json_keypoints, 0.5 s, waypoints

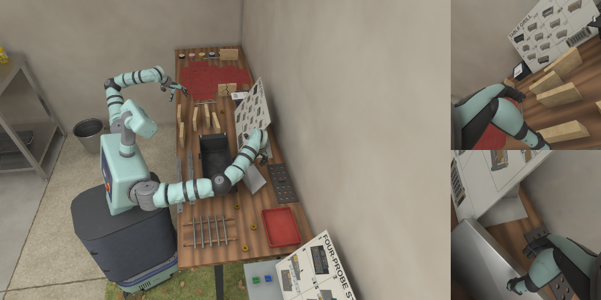R 673 -221 940, -43 2 -90, 90 -4 -43, 52, tips 13 7 105, 18 72 105, 3 72 105. L 488 353 1052, 0 0 -100, -100 0 0, 81, tips 13 10 103, 18 -89 104, 3 -90 105. Base. Camera 83 -995 2026, 33 62 -72, 88 -47 0
{"right": {"points": [724.5, -223.7, 1048.8, 640.8, -220.0, 955.5, 706.1, -223.0, 924.8], "thumb": [12.9, 6.8, 104.7], "index": [18.0, 71.6, 105.4], "middle": [3.5, 71.6, 105.3]}, "left": {"points": [488.0, 353.4, 1171.8, 437.4, 353.3, 1051.9, 538.0, 353.4, 1051.7], "thumb": [12.7, 10.3, 103.3], "index": [17.8, -89.0, 104.3], "middle": [3.5, -89.5, 105.2]}, "base": [0.0, 0.0, 0.000]}

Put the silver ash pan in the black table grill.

{"right": {"points": [723.6, -224.2, 1021.2, 624.2, -220.0, 945.0, 682.9, -223.0, 902.7], "thumb": [13.0, 6.7, 104.7], "index": [17.9, 71.2, 105.4], "middle": [3.5, 71.8, 105.3]}, "left": {"points": [487.9, 353.2, 1171.8, 437.4, 353.3, 1051.9, 538.0, 353.4, 1051.7]}, "base": [0.0, -0.2, 0.000]}
